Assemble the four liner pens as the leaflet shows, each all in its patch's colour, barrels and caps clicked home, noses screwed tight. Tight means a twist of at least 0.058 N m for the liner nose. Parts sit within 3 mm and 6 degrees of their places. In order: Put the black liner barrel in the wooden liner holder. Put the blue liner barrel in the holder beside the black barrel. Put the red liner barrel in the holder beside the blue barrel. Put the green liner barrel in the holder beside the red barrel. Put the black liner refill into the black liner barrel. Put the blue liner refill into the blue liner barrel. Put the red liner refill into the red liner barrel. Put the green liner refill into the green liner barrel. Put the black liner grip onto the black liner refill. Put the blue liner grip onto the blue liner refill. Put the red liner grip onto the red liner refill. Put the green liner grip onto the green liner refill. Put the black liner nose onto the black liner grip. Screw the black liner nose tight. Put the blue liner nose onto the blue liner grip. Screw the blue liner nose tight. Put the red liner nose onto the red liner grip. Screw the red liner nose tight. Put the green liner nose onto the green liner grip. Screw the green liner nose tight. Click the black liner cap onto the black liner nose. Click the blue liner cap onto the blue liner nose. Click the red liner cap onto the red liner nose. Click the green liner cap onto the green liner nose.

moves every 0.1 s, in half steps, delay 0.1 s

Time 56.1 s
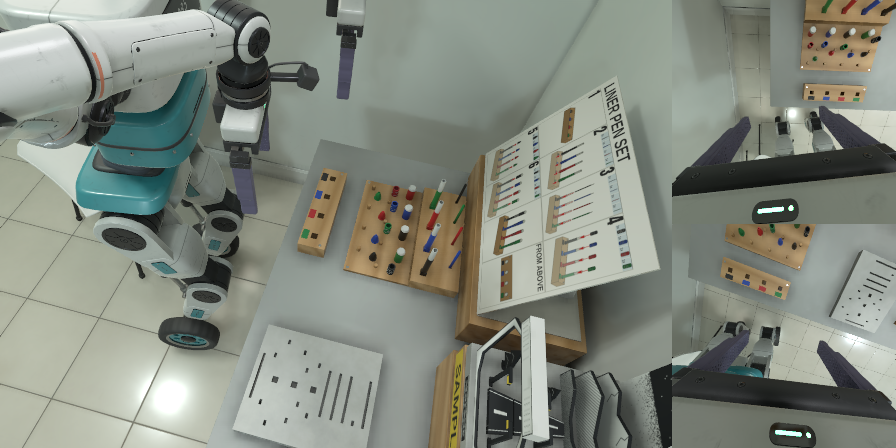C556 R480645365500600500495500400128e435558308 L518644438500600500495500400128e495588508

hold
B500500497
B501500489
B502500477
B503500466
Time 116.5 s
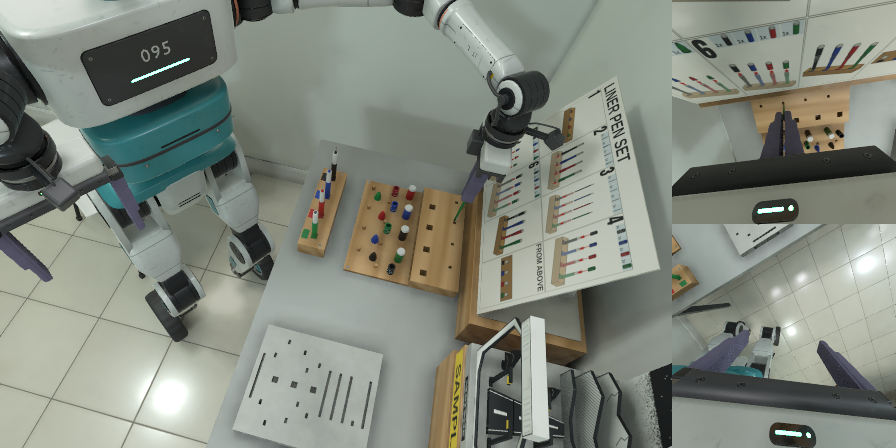C556 R424645328500600500425500434128e352558321 L585674385500600500477500403004e548602450

L423460483
L410468481
L408470480
L408472480
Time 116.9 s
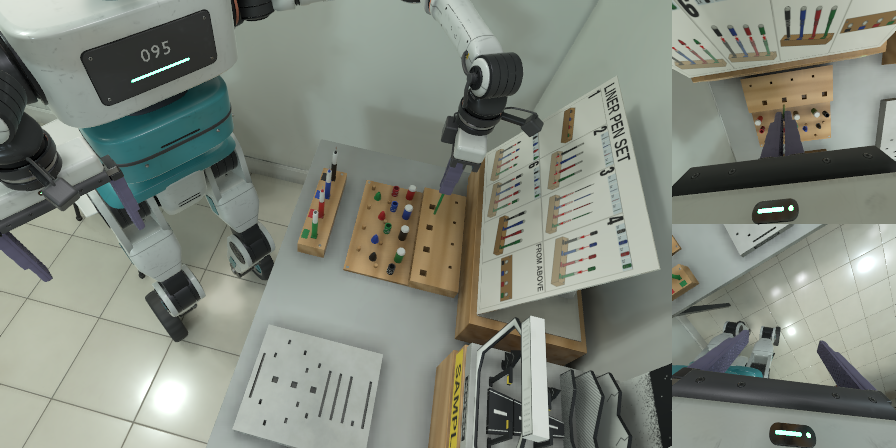C556 R424645328500600500425500434128e352558321 L568665381501600500477500403004e547598454

L407472479
L407472479e496478488
L408472478e495472482
L407472479
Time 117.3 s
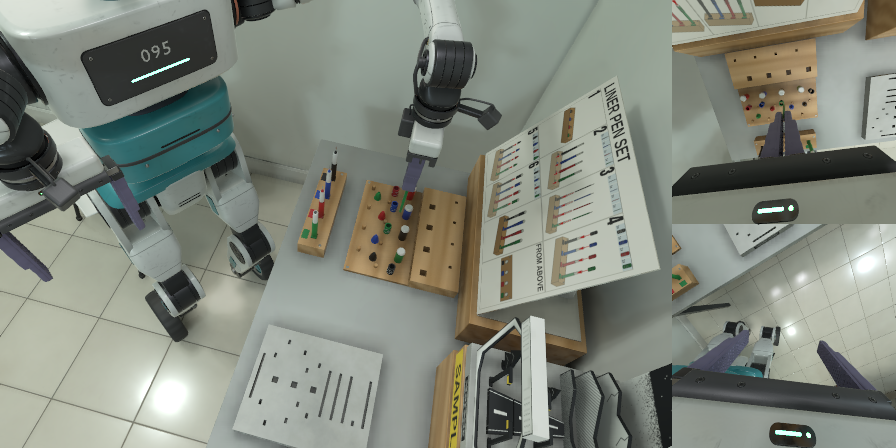C556 R424645328500600500425500434128e352558321 L547659377501600500477500403004e547594453

L407470479
L410470479
L408472480
L409478483
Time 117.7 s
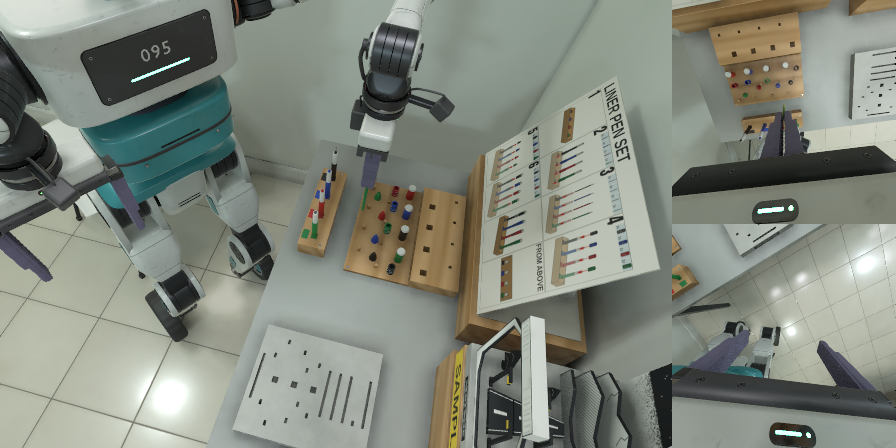C556 R424645328500600500425500434128e352558321 L527652372501600500477500403004e545588446

L411482487
L429492496
L451502502e492486486
L476504504
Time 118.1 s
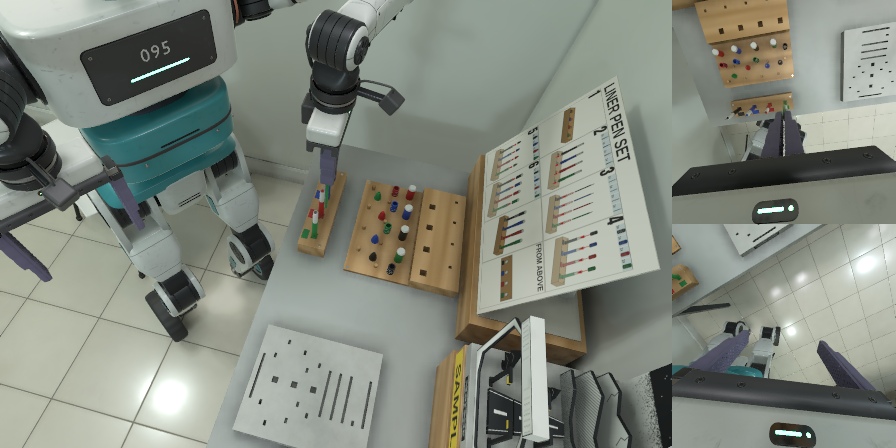C556 R424645328500600500425500434128e352558321 L509649371501600500477500403004e543584438

hold
hold
hold
L494510501
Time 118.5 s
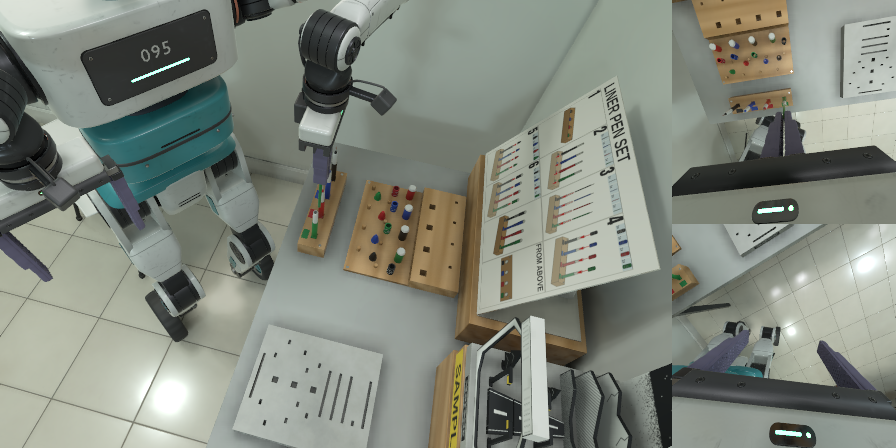C556 R425645328500600500425500434128e352558321 L508649371500600500477500403004e542583438

L489520503
L492522502
L497520501
L500516500
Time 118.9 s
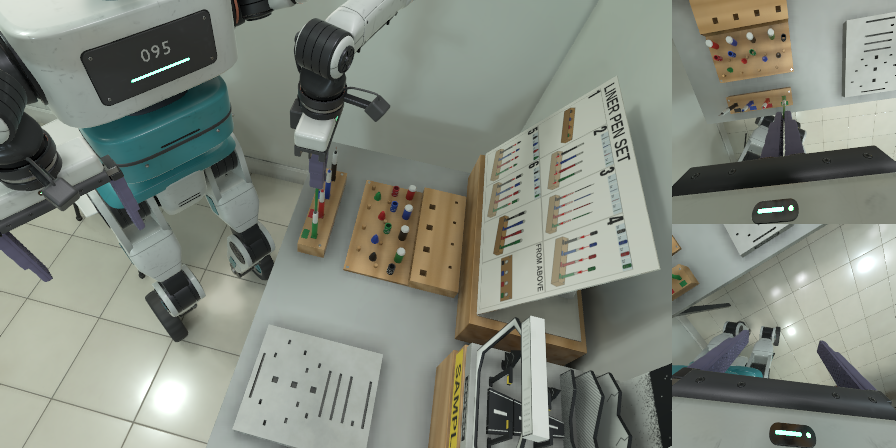C556 R424645328500600500425500434128e352558321 L506653371500600500477500403004e543584437

L500510500
L500506500
L500502500
hold
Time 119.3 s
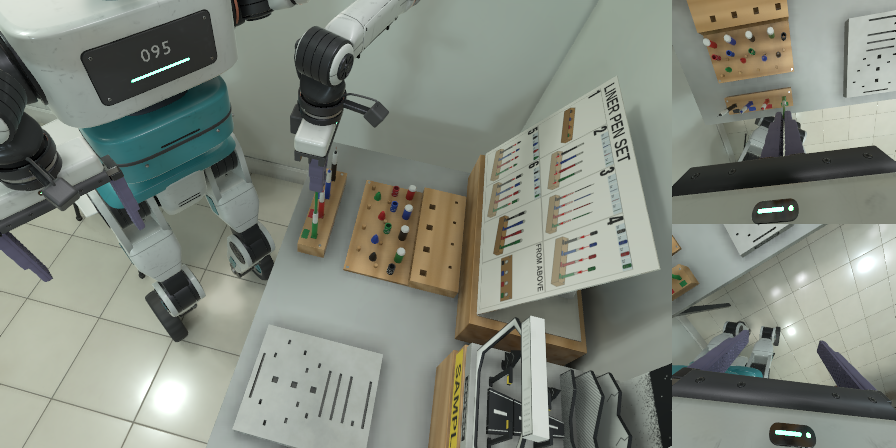C556 R424645328500600500425500434128e352558321 L506655371500600500477500403004e543586437

hold
L500518500
L500538500
L500552500
L500558500
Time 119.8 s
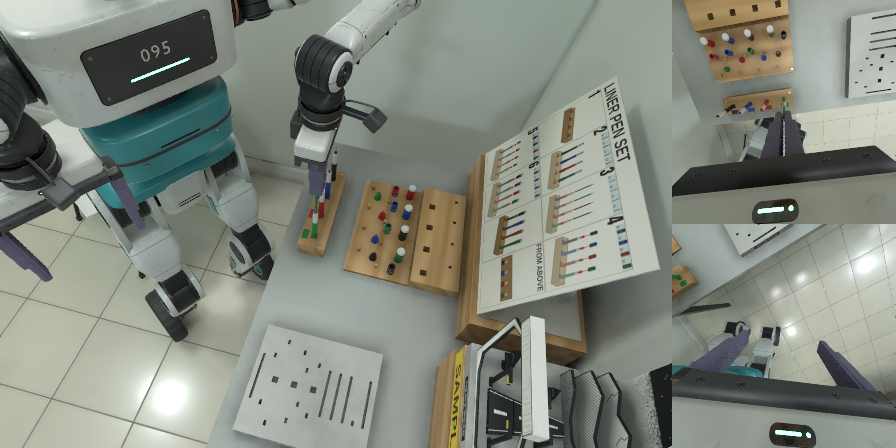C556 R424645328500600500425500434128e352558321 L506659371500600500477500403004e543587436

L500558500
L500554500e503520492
L500542500e501514494
L500526500e500508496
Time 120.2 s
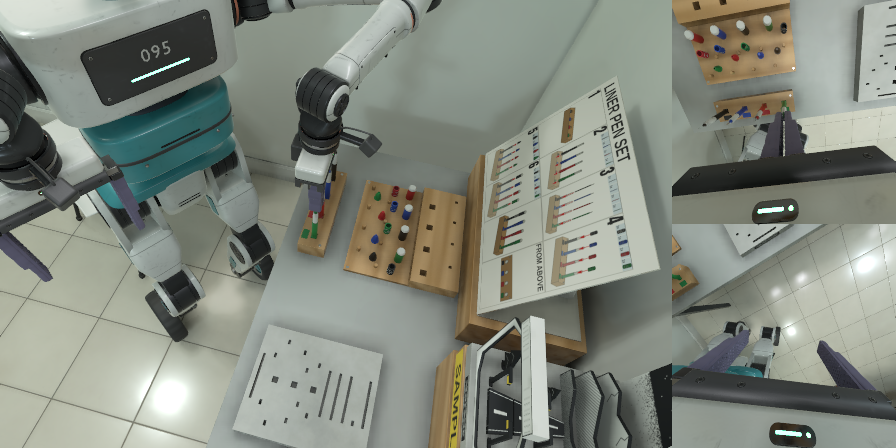C556 R425645328500600500425500434128e352558321 L506672371500600500477500403004e545593435

L500512500
hold
hold
L500500500500500500520
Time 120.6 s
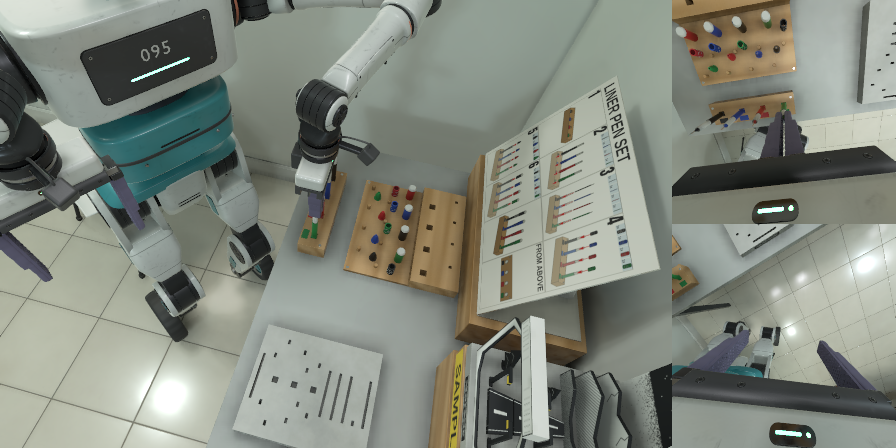C556 R424645328500600500425500434128e352558321 L506676371500600500477500403004e545594434

hold
hold
hold
hold
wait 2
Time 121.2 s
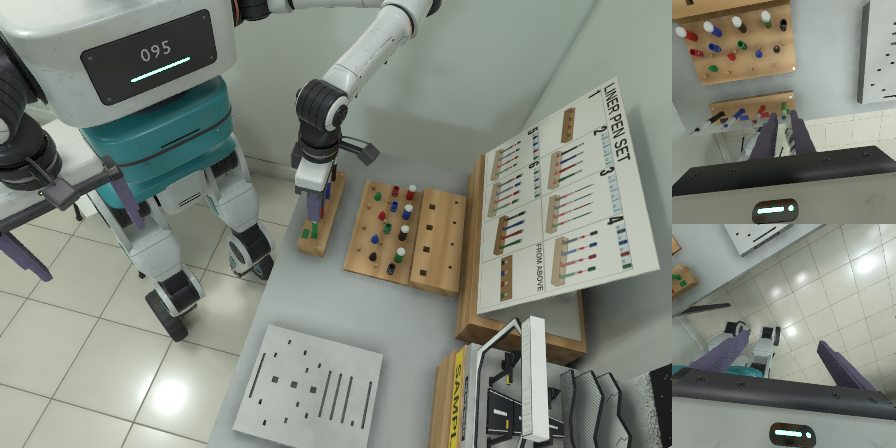C556 R424645328500600500425500434128e352558321 L506676371500600500477500403024e545594434

hold
L519500496
L542500489
L566506482
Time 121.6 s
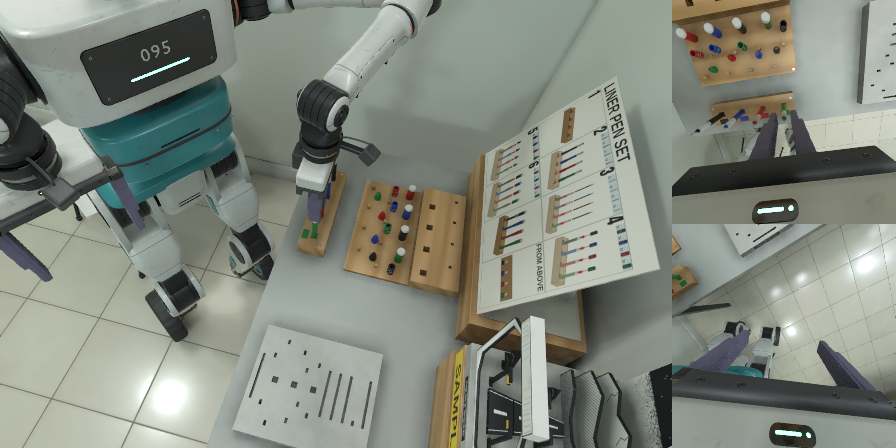C556 R424645328500600500425500434128e352558321 L508676371500600500477500403024e545594435

L581514476500502500500
L586528469500504500500
L582540467501506498500
L579544464499506497500
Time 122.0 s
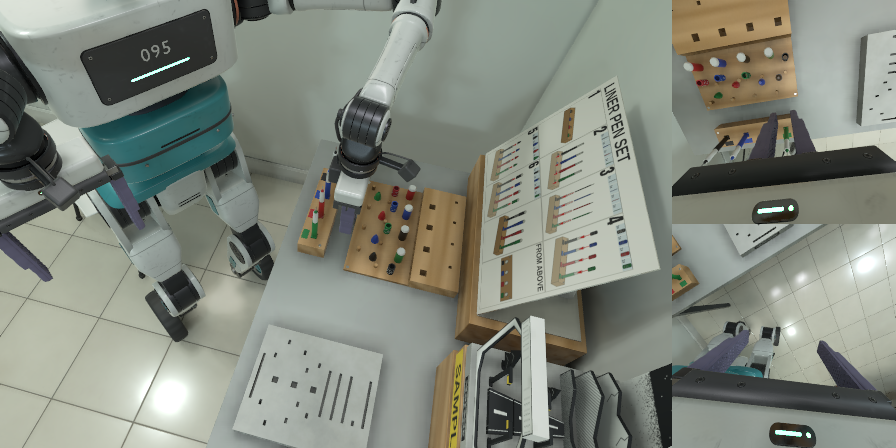C556 R424645328500600500425500434128e352558321 L524679365499600500475500403024e546598436

L578544462498506499500
L577546463498508499500
L568548467498508499500
L543546480e494520480
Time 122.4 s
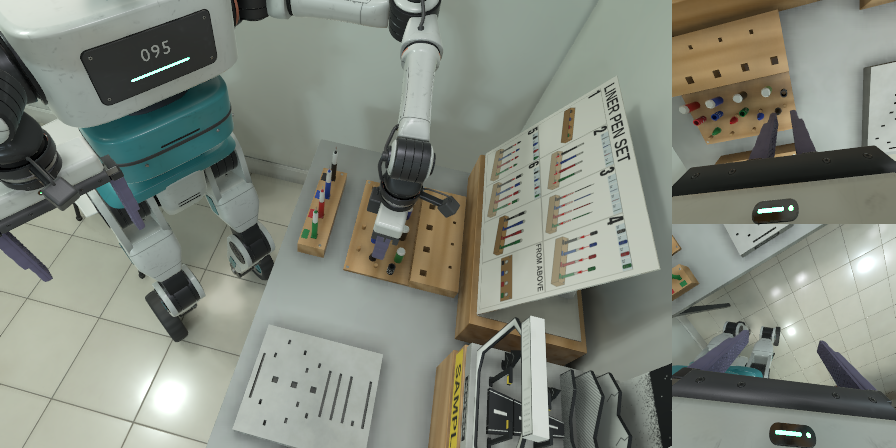C556 R425645328500600500425500434128e352558321 L542689358499600501470500405024e545605430

L518540490
L503522495498500496500
hold
hold
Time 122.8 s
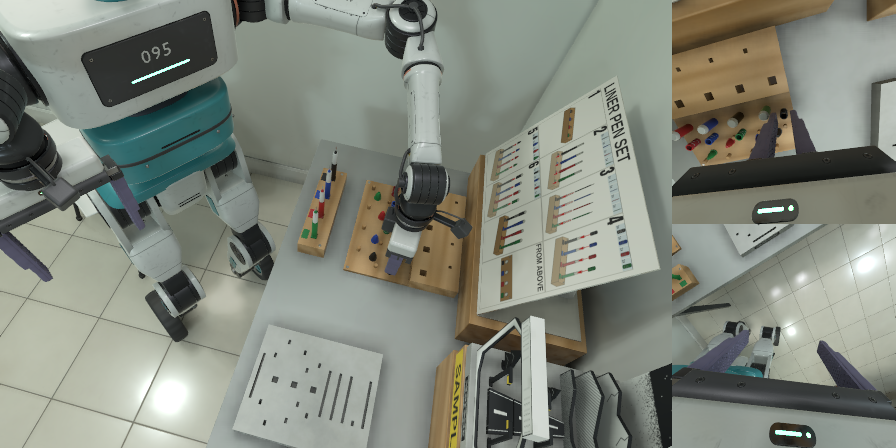C556 R425645328500600500425500434128e352559321 L548697355500600500469500405024e544609427

hold
L502510501
L502518501
L500520500
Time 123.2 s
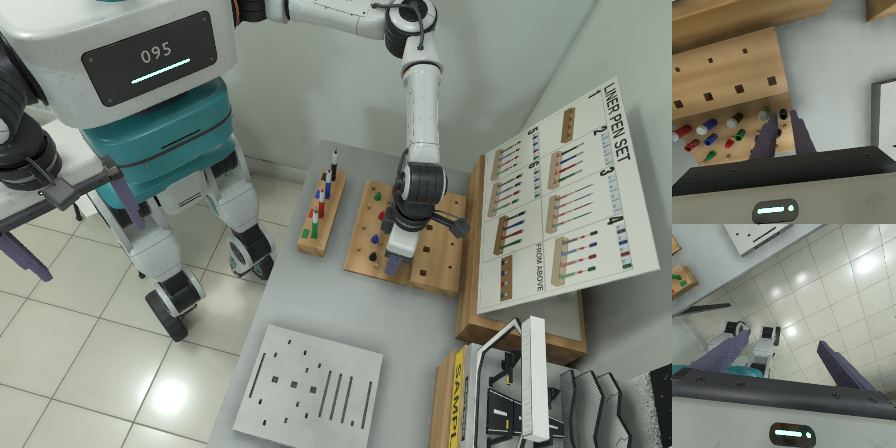C556 R424645328500600500425500434128e352559321 L548698355500600500469500405024e544609427

L500518500
hold
hold
L501500498500500500476
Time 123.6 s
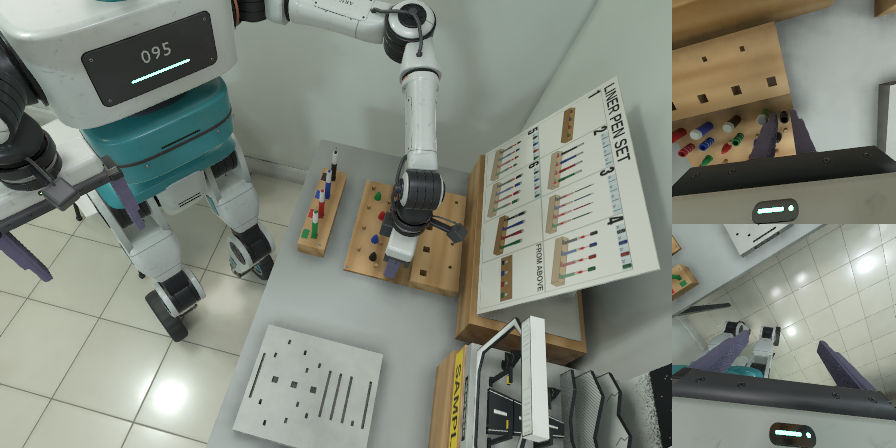C556 R424645328500600500425500434128e352559321 L548702355500600500469500405024e544611426

hold
hold
hold
hold
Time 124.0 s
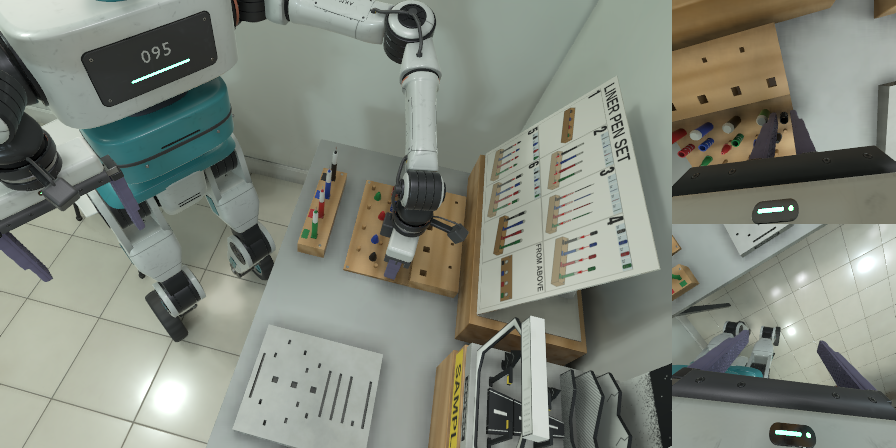C556 R424645328500600500425500434128e352559321 L548702355500600500469500405016e544611426

hold
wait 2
L500480500
L499456502
L499440502
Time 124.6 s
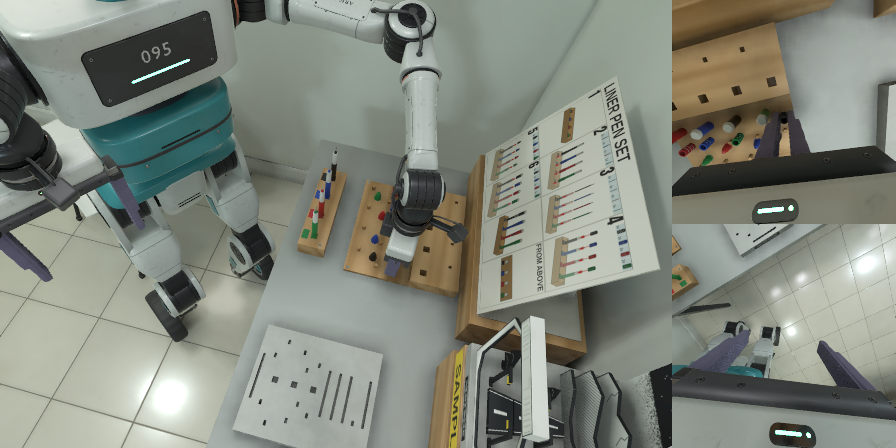C556 R425645328500600500425500434128e352559321 L548700355500600500469500405014e544610427

L496436507
L487440532502498501500
L474448560502496501500
L467458576500496500500
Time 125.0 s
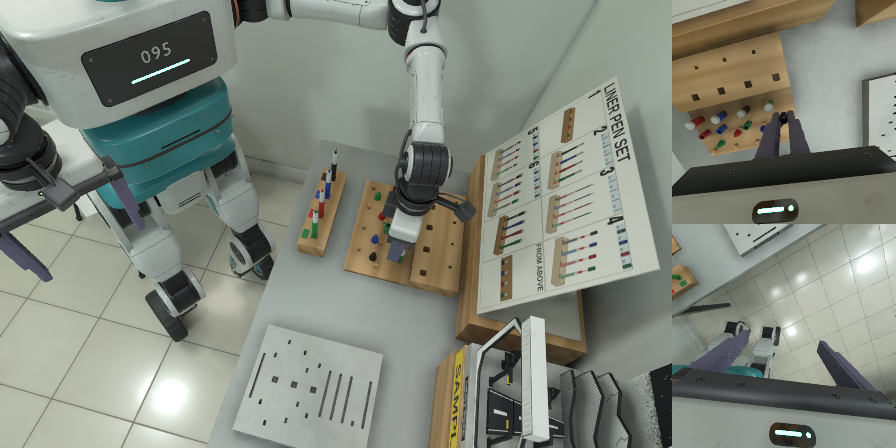C556 R424645328500600500425500434128e352559321 L546687358501600500469500405014e545604432

L464464584502496501500e508476581
L462468587e504480580
L462468587502496501500e500490583
L462468587502496501500e495494587
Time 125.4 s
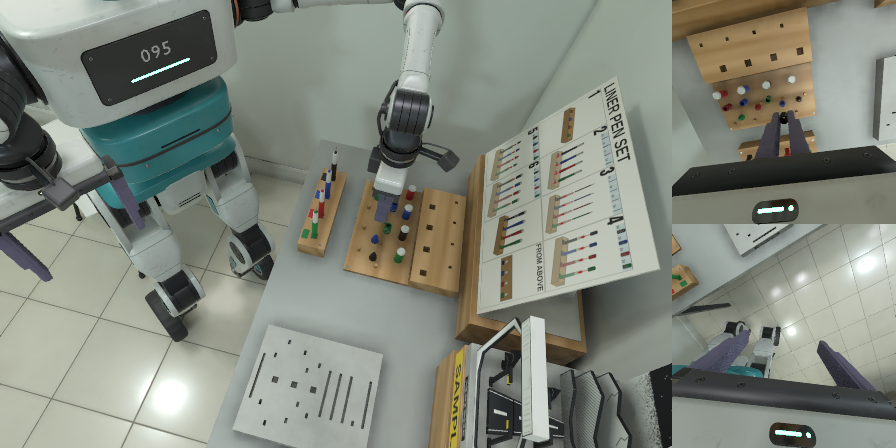C556 R425645328500600500425500434128e352558321 L539678376501600499472500404014e547598450

L461468589502496504500e490496581
L461468589e485500580
L462468587502496501500
L456472581
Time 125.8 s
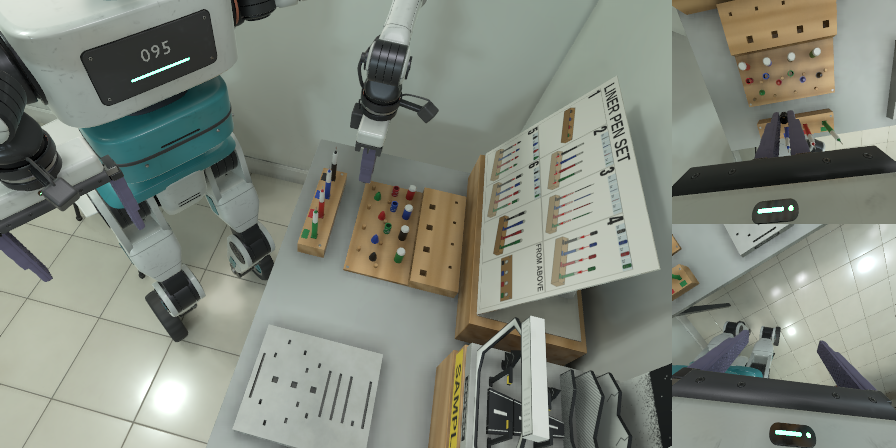C556 R425645328500600500425500434128e352558321 L530670395500600499474499403014e545598469

L453476572502496501500
L454488551
L460498527
L475502510
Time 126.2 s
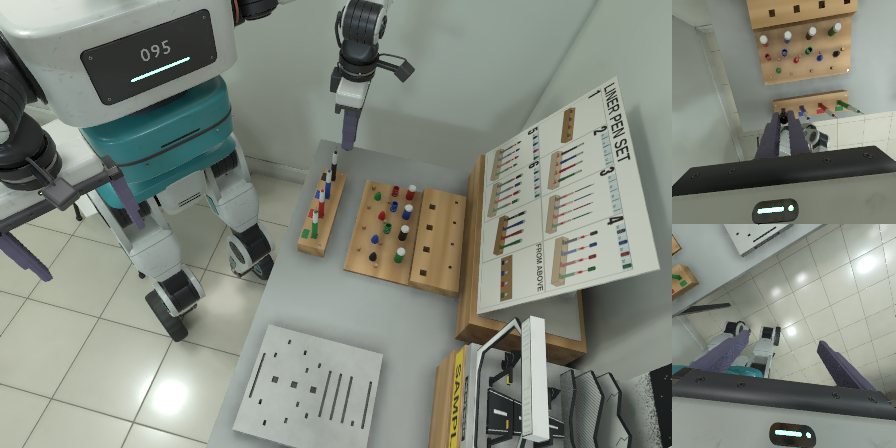C556 R424645328500600500425500434128e352558321 L521665411501600499477499403014e541601483

hold
L498500499502500501500
hold
hold
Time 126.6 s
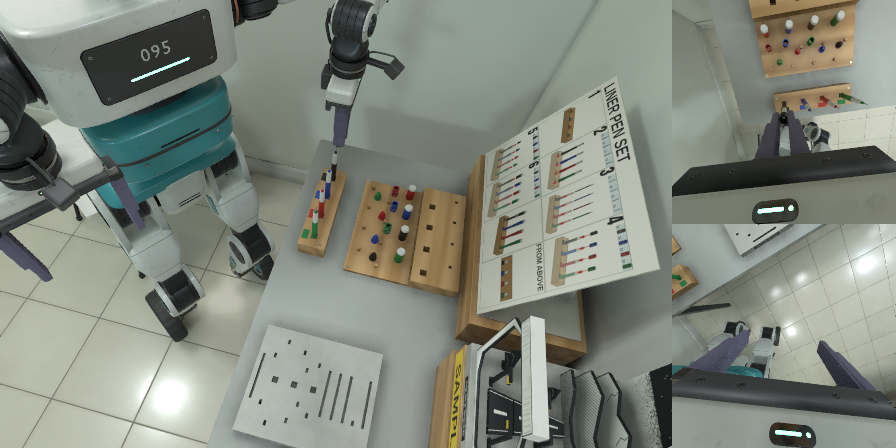C556 R424645328500600500425500434128e352558321 L517666412500600500477500403014e541600483

L494514501
L489526503
L492528502
L497526501
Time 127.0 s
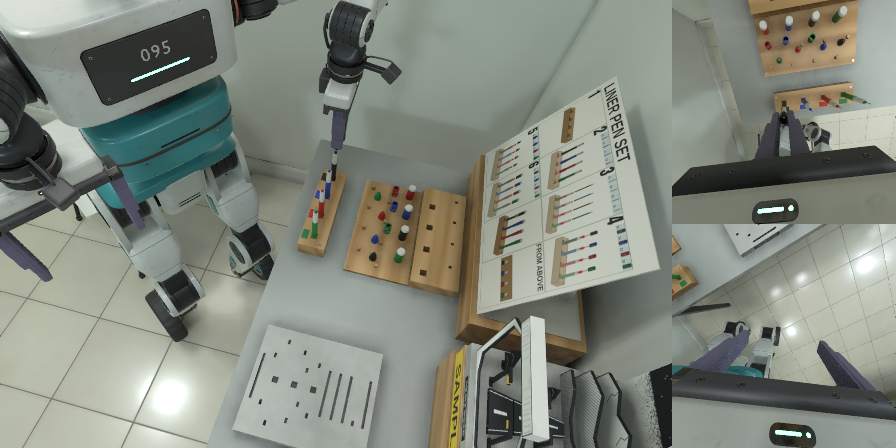C556 R424645328500600500425500434128e352558321 L516669412500600500477500403014e541601482

L499520502
L502512501
L500506500
hold
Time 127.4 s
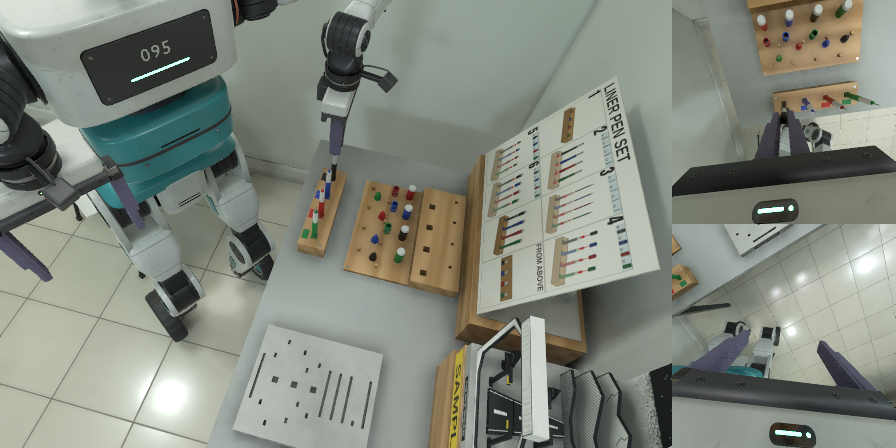C556 R424645328500600500425500434128e352558321 L516673412500600500477500403014e541602483

hold
L500512500
L500522500
L500526500
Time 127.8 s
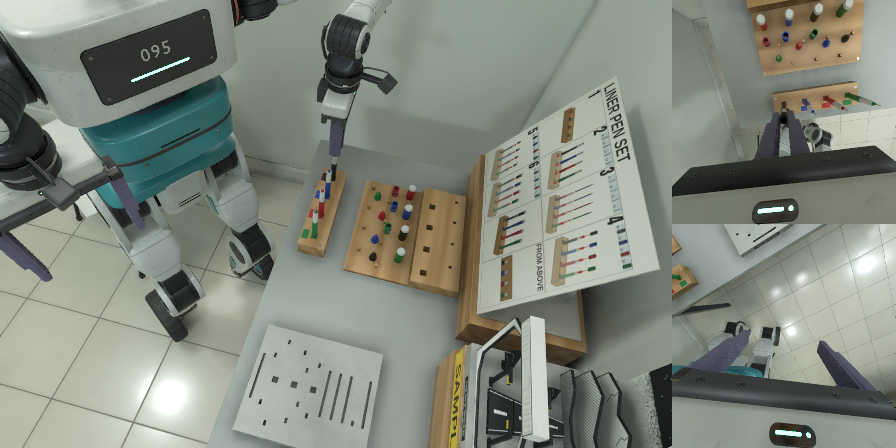C556 R424645328500600500425500434128e352558321 L516674412500600500477500403014e542603482

L500526500
L501522498
L500514500
L500506500
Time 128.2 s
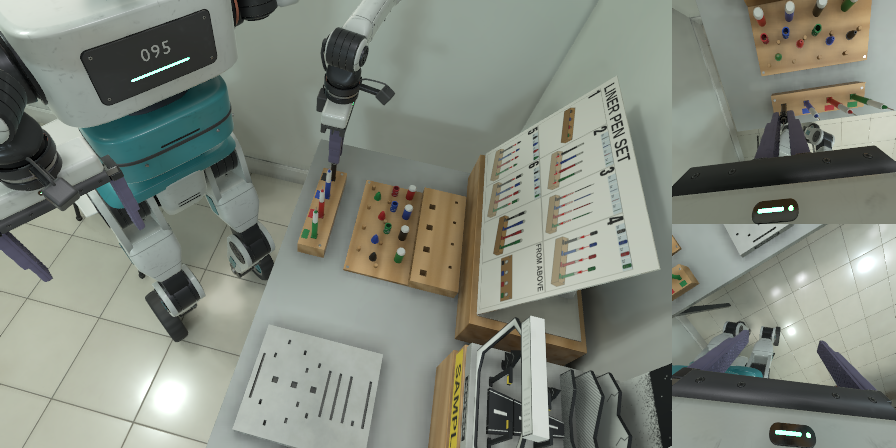C556 R424645328500600500425500434128e352558321 L516680412500600500477500403014e542604482

L500502500
hold
hold
L500500500500500500510
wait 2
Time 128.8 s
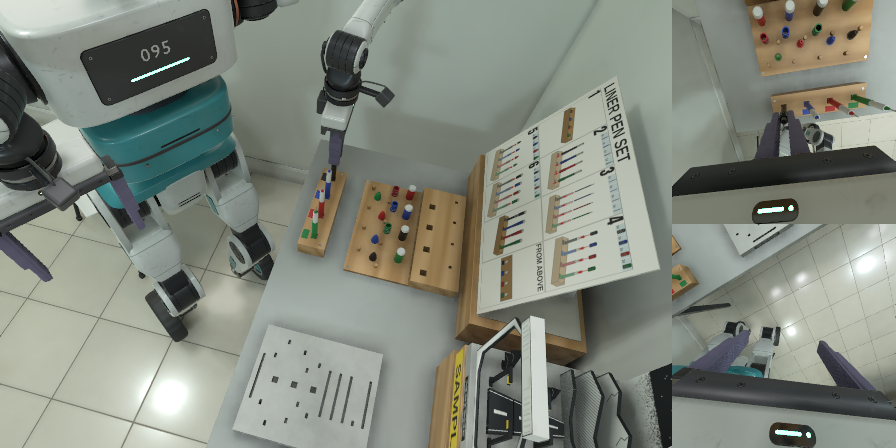C556 R424645328500600500425500434128e352558321 L516681412500600500477500403014e542605482

hold
hold
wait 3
L524500496
L550500489e497494508
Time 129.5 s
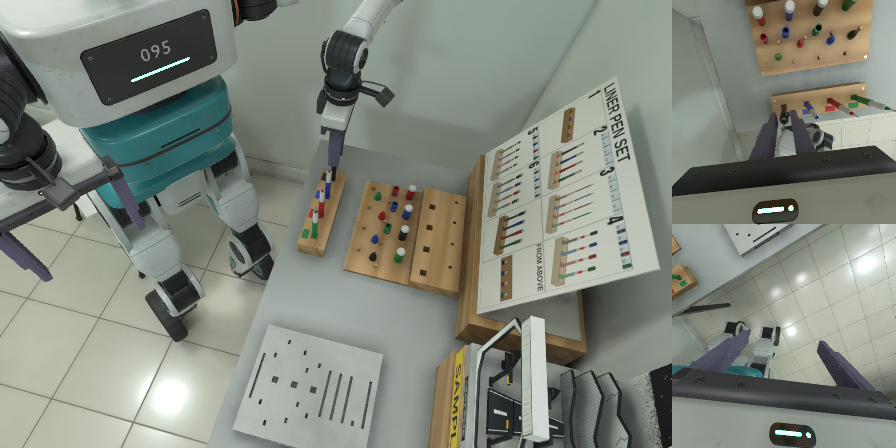C556 R424645328500600500425500434128e352558321 L516681412500600500477500403024e542605482

L573508477
L587516467
L590528462
L589536456
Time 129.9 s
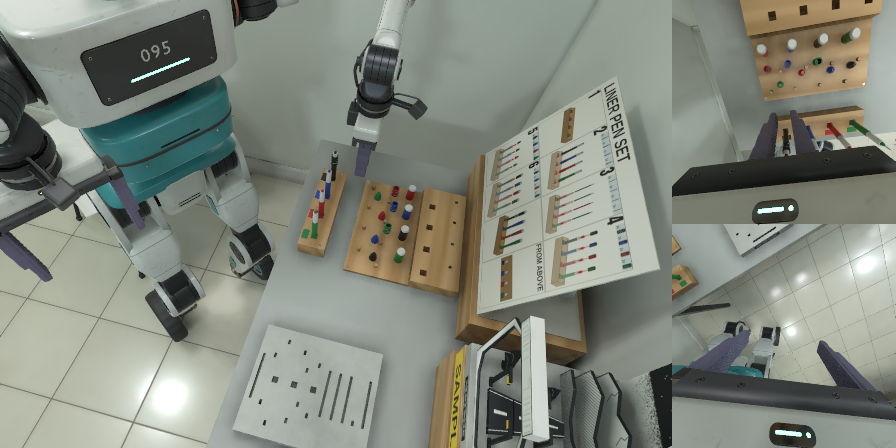C556 R424645328500600500425500434128e352558321 L533683406499600500477500403024e542604481

L586542457
L579544460e514500452
L552546474
L522544488
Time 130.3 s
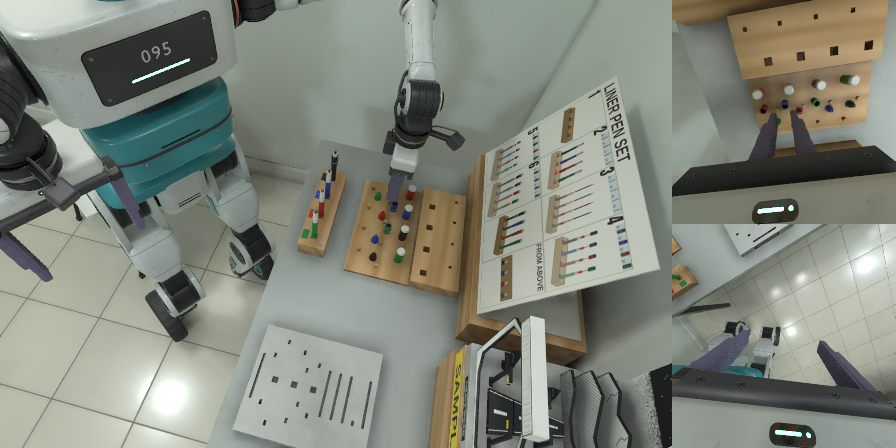C556 R425645328500600500425500434128e352559321 L551693397499600501477500403024e546605470

L505528496
L501508498
hold
hold
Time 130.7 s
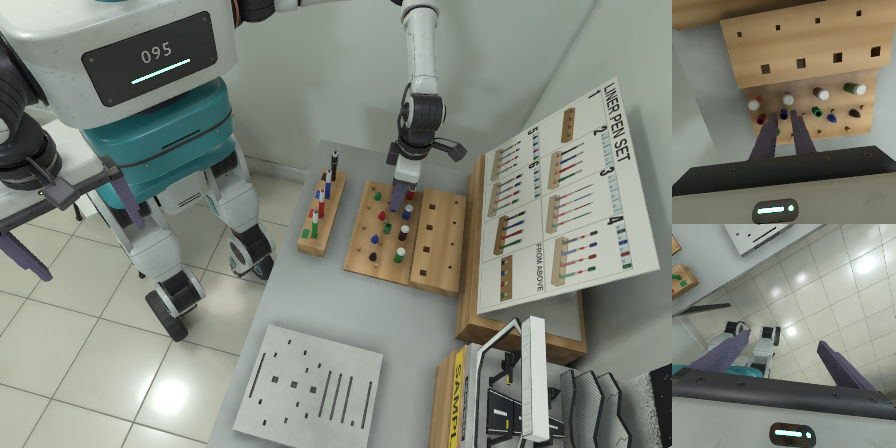C556 R425645328500600500425500434128e352559321 L552698397500600500477500403024e547606467

L500508500
L500518500
L500520500
L500518500
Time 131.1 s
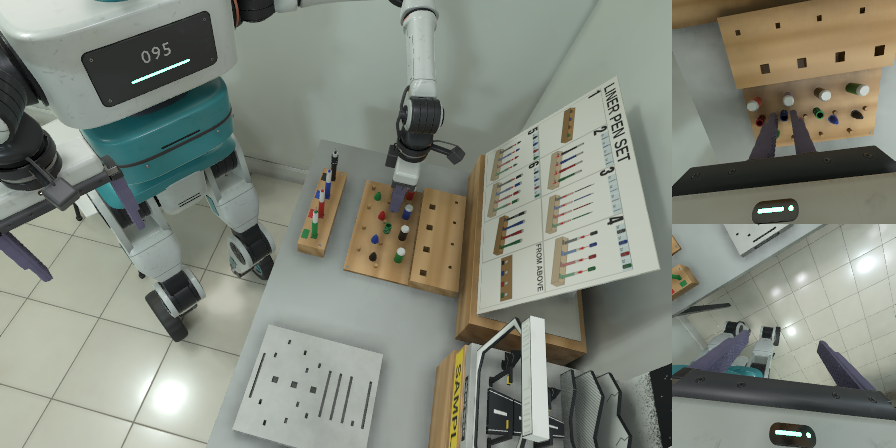C556 R425645328500600500425500434128e352559321 L552700397500600500477500403024e547607467

L500510500
hold
hold
L500500500500500500476
hold
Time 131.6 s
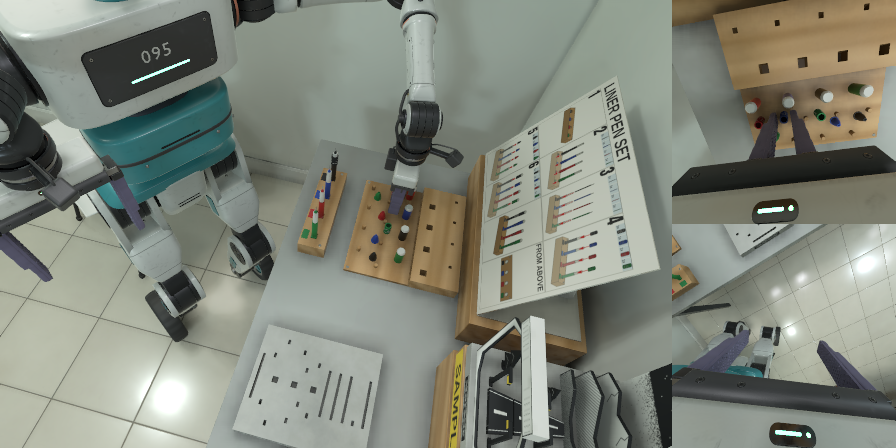C556 R424645328500600500425500434128e352559321 L552702396500600500477500403024e547608466

hold
hold
hold
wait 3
L500476500
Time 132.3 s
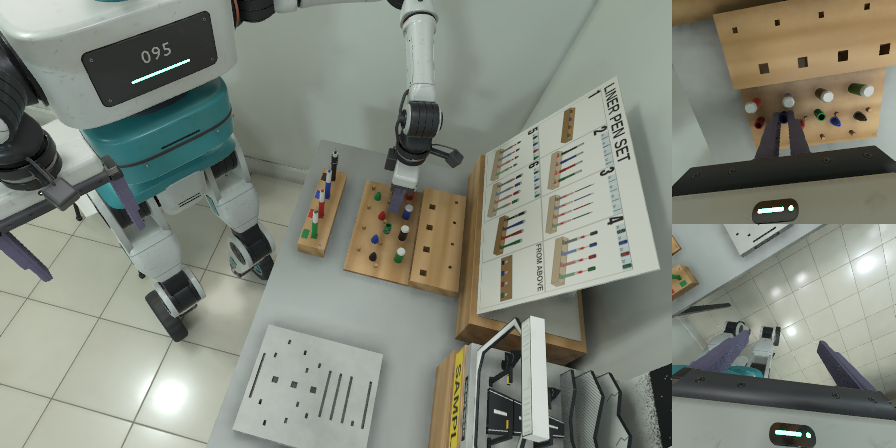C556 R424645328500600500425500434128e352559321 L552702397500600500477500403014e547608466

L498452499
L484434499
L467426500500500500500
L443428500
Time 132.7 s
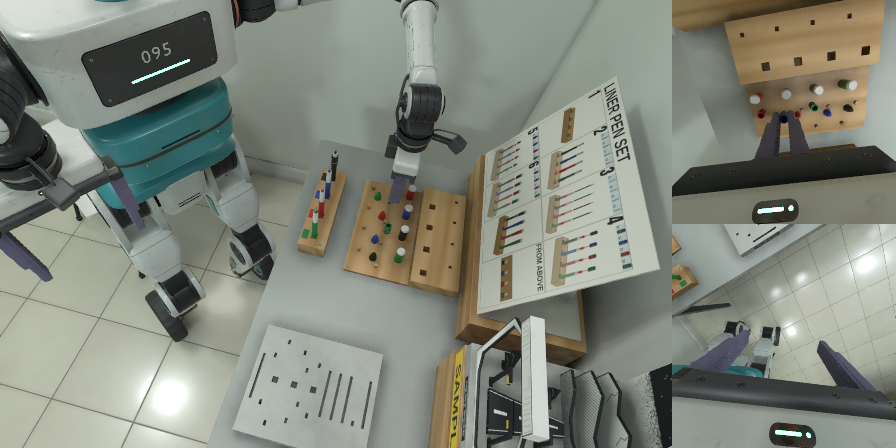C556 R425645328500600500425500434128e352559321 L550690396501600500477500403014e546605469

L422432501
L415432501e498470496
L415434501
L414440502
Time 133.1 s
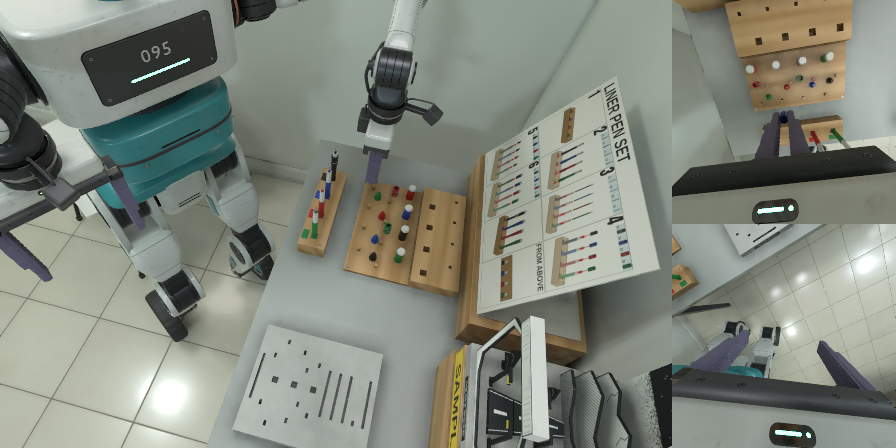C556 R425645328500600500425500434128e352559321 L533675396501600499477500403014e545600471

L415450503
L427470506
L444490507
L469498504
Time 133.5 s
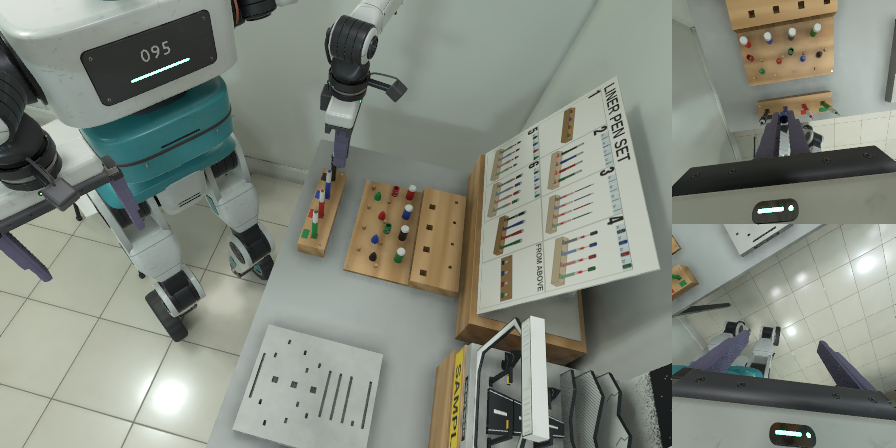C556 R424645328500600500425500434128e352558321 L516666398501600500477500403014e545595467

hold
hold
hold
L494514501
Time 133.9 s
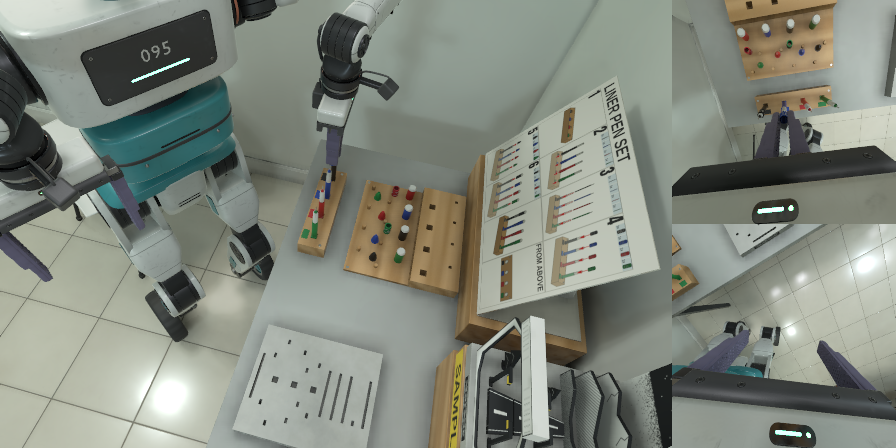C556 R425645328500600500425500434128e352558321 L514665398500600500477500403014e545595466

L489526503
L490530501
L496526500
L500520500
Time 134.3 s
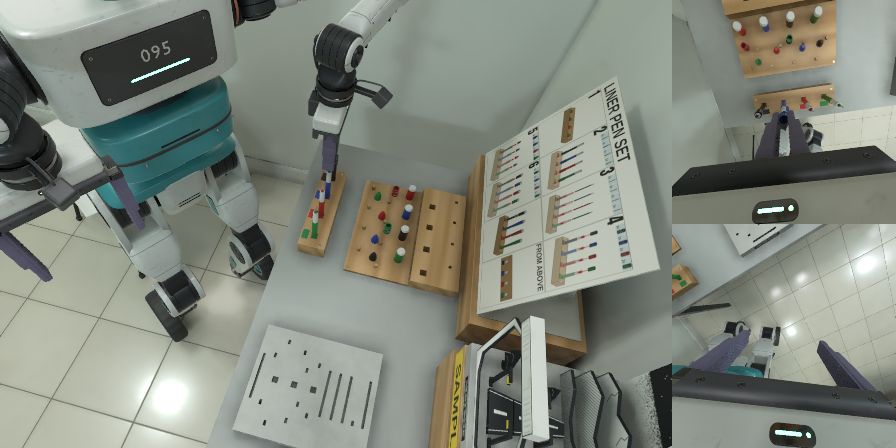C556 R424645328500600500425500434128e352558321 L512671398500600500477500403014e546596465

L502514501
hold
L500506500
hold
hold
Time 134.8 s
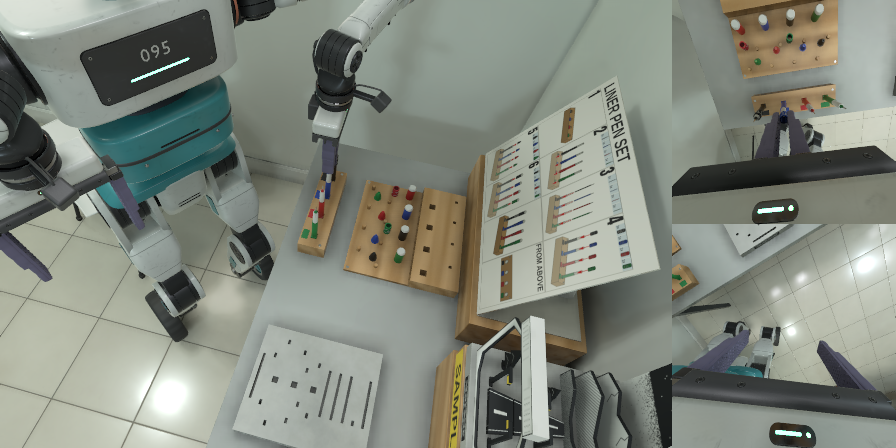C556 R424645328500600500425500434128e352558321 L512672398501600500477500403014e546597465

L500490500e498490503
L500474500e497484505
L506466499e497486505
L511468497
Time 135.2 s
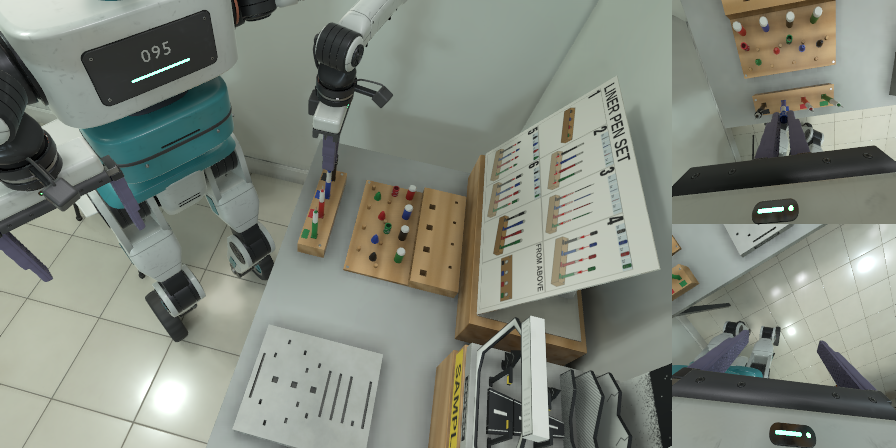C556 R425645328500600500425500434128e352558321 L512669398500600500477500403014e546595466

L508482498
hold
hold
L494512501
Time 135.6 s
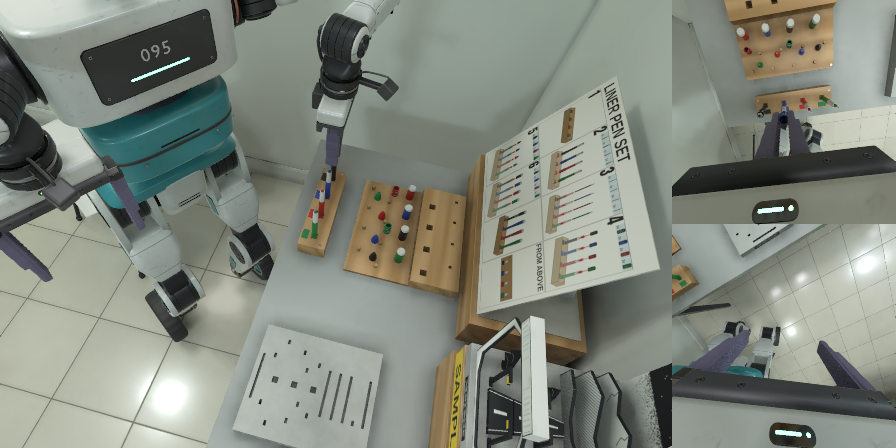C556 R424645328500600500425500434128e352558321 L514666398500600500477500403014e545594466

L491526504
L493530503
L497526501
L500520500
